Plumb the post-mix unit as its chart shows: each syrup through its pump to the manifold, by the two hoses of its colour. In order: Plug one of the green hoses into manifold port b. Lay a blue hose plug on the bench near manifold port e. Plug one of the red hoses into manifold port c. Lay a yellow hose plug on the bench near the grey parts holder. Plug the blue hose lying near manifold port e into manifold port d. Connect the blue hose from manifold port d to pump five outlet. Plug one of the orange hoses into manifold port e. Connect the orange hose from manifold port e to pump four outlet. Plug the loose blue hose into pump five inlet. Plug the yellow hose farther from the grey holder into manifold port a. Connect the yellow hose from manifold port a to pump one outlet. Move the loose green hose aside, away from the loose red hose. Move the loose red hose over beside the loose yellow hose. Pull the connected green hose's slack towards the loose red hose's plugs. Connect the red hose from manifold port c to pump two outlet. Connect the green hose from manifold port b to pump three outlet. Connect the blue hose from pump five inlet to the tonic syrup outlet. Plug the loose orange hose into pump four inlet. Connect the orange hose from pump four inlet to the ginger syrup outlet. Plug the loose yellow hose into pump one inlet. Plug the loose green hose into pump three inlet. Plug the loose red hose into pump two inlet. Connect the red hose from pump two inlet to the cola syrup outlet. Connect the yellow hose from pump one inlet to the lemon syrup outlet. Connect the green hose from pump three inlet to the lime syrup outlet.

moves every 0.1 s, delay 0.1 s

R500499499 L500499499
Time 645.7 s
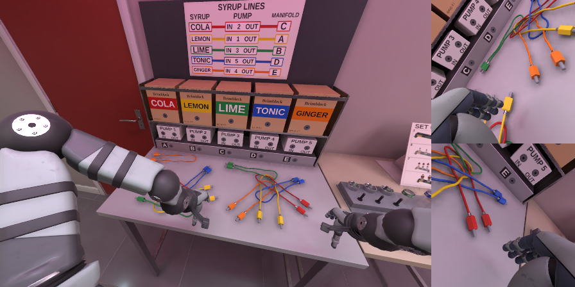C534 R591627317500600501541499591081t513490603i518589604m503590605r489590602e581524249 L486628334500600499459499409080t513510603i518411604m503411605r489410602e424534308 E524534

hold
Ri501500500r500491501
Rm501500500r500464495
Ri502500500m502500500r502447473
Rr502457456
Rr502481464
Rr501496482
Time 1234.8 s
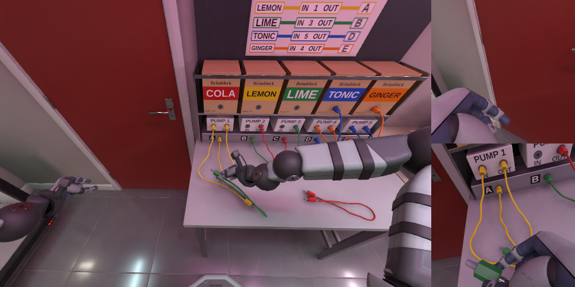C544 R503621333418556506538547580006t514527605i514552606m506537554r491536548e591546291 L397615320537577552581500442016t513481604i513440605m506464563r492466555e374590221 E500545

R520455497496503511500t503510497i494487495
R520456497500505511500t504510497i498488496
R520456497502506511500
R520457497503506511500t502511497e524507470
R521456497503507510500e522509472
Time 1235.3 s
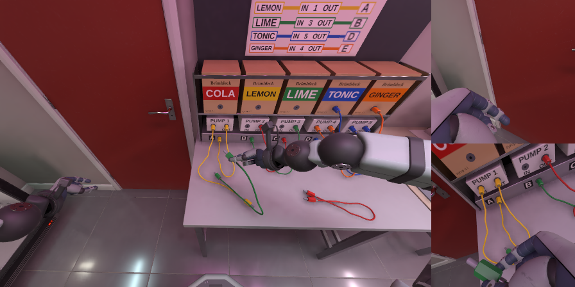C544 R513596332408539506531561573006t515526605i513552606m506537552r491536546e607544273 L396614320537577552581500442016t513481604i513440605m506464563r492466555e374590222 E500545

R521456497503507510500
R521456497504507511500
R521457497504507510500
R522457497505509509500
R524458497506510508500
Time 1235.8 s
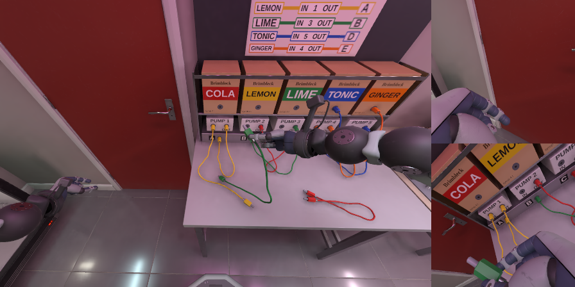C544 R524572331404519521528562573006t515526604i513552606m506537552r491536546e616549258 L396615320537577552581500442016t513481604i513440605m506464563r492466555e373590222 E500545

R526459496507511507500
R527460496508513506500
R527461496509514505500e505507489
R528461497509514505500e504506492
R529461497509514505500e502503494
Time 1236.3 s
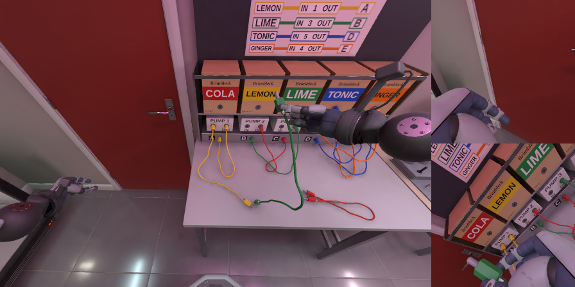C544 R539547330410501544537556574006t516526604i513552606m506537552r491536546e620553249 L396614320537577552581500442016t513481604i513440605m506464563r492466555e373590222 E500545

R528461497510513504500e501501495
R528461497511513504500t499512497i502487496e500500498
R525465497509512504500t499511497i502488496e500498499
R518475497507509503500
R511484498504505501500t500510497
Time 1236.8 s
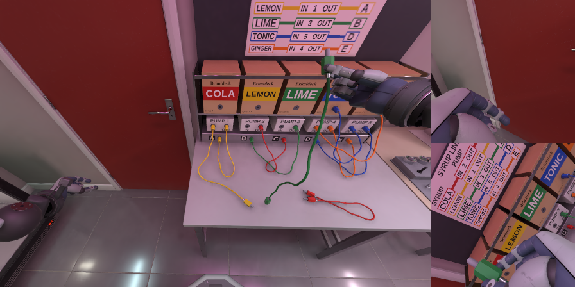C544 R554526330424485563550547573006t515526605i513552606m506537552r491536546e621554246 L396615320537577552581500442016t513481604i513440605m506464563r492466555e373590222 E500545

R504493498502502500500i502489496
Rt501509498i502489497
R500500499t501510497
Rt501511497i502487496
hold
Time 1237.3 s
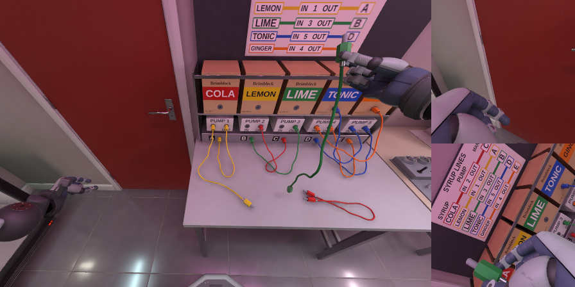C544 R557522329427481566553544572006t514526605i513553606m506537552r491536546e621553246 L396615320537577552581500442016t513481604i513440605m506464563r492466555e373590222 E500545

Rt501510497i502488496
Rt500509497
Ri501489497
Rt501510497
Rt501512497i501488496
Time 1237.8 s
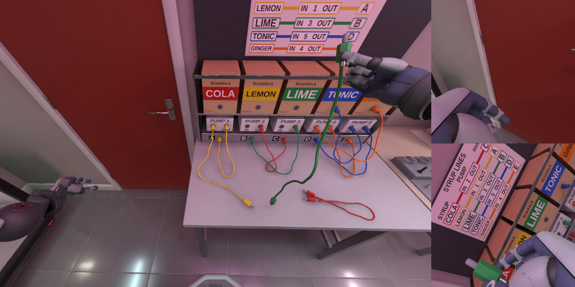C544 R557522329427481566553544572007t514526605i513552606m506537552r491536546e621553246 L396615320537577552581500442016t513481604i513440605m506464563r492466555e373590222 E500545

Rt501511497i502487496
Ri502488496
Rt501510497
Ri502489496
hold
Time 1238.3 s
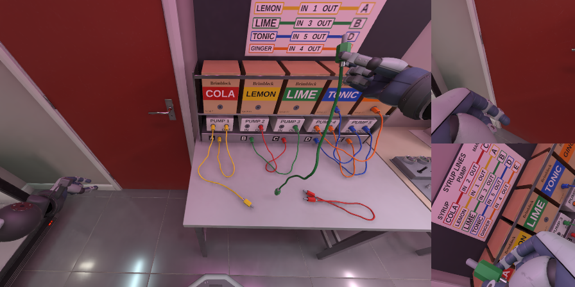C544 R557522329427481566553544572006t514526605i513552606m506537552r491536546e621553246 L396615320537577552581500442016t513481604i513440605m506464563r492466555e373590222 E500545

Ri502488496
Rt501513496i502486495
Rt501515496i502484495
hold
hold
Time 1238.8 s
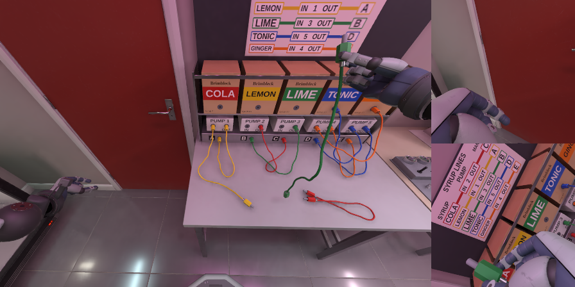C544 R557522329427481566553544572006t514526604i513552606m506537552r491536546e621553246 L396615320537577552581500442016t513481604i513440605m506464563r492466555e373590222 E500545

Rt501512496i502486495
Rt501509497i502488496
Rt501507498i502491497m500500501
Rr500500501
Ri501491497m500500502
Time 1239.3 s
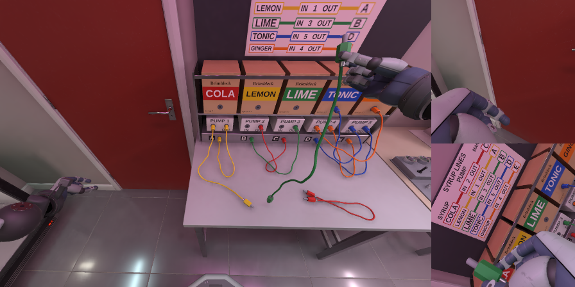C544 R557522329427481566553544572006t514526605i513552606m506537552r491536546e621553246 L396615320537577552581500442016t513481604i513440605m506464563r492466555e373590222 E500545

Rt501510497i501489496m500500501
Rt501512496i502487496
Rt501513496m500500499
Rt501514496i502485495
Ri502484495
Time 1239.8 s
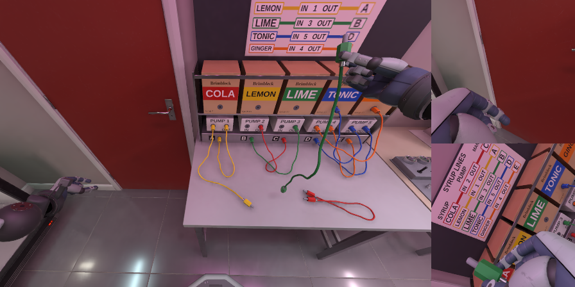C544 R557522329427481566553544572006t515527604i513552606m506537553r491536547e621553246 L396615320537577552581500442016t513481604i513440605m506464563r492466555e373590222 E500545

Rr500500499
Rt501513496i503485495
Rt501511497i502487496
Rt501510497i502489496
Rt500509498i501490497
